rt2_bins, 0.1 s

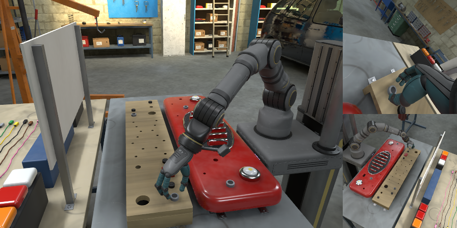R 533 346 932, 0 0 -100, 93 37 0, 31, tips 13 17 104, 18 61 105, 3 61 105. Base. Camera 623 846 1374, -15 -90 -41, -99 16 0

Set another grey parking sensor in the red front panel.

0 128 128 125 128 128 128 156 128 128 128 128 128 128 128 128 128 128 128 128
